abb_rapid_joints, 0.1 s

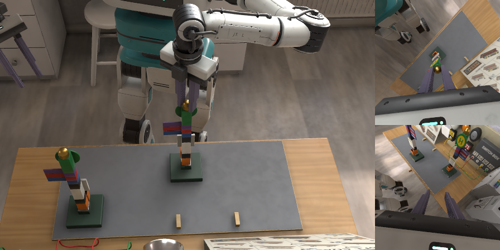R joints 90 89 -79 122 112 -68 -29, 406 -278 293, 28 50 -82, 87 -50 0, 48. L joints 103 43 -81 107 104 -104 -134, 417 181 325, 0 0 -100, 35 94 0, 24. Torso joints 387. Base. Camera 1122 341 1148, -61 -14 -78, -23 97 1
T_ROB_R: MoveAbsJ [90.1,89.1,-79.3,121.6,112.1,-68.3,-29.1], vmax, fine, tool0;
T_ROB_R: g_MoveTo 48.2;
T_ROB_L: MoveAbsJ [102.5,43.2,-81.0,107.2,104.3,-103.8,-133.9], vmax, fine, tool0;
T_ROB_L: g_MoveTo 23.7;
Set_torso [387.4];
Set_base [0.0,0.0,0.0];

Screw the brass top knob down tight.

T_ROB_R: MoveAbsJ [90.1,89.2,-79.3,121.6,112.2,-68.3,-29.2], vmax, fine, tool0;
T_ROB_L: MoveAbsJ [101.0,43.0,-79.0,107.2,103.6,-105.0,-151.1], vmax, fine, tool0;
T_ROB_L: g_MoveTo 38.7;
Set_base [0.1,0.0,0.0];
